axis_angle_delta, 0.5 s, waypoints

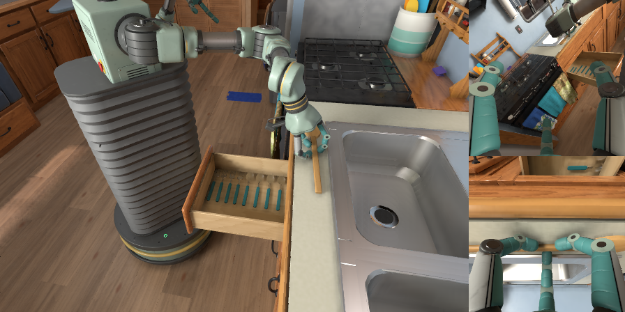R 327 -642 908, 30 -29 -91, 93 30 21, 25, tips 0 -23 133, 21 10 133, -13 8 147. L 429 79 1138, 18 -93 -31, -98 -18 -2, 142, tips 0 82 147, 71 -41 147, -71 -41 147. Camera -178 -1016 1419, 40 63 -67, 83 -56 -3

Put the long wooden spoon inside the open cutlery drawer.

right position: -4.1 3.6 4.6; rotation: 0.31 0.28 -0.91 11.0; gripper: 1.0; thumb: 0.0 0.1 0.0; index: -0.2 0.1 0.0; middle: 1.0 -0.6 -0.5
left position: 0.0 -0.1 0.0
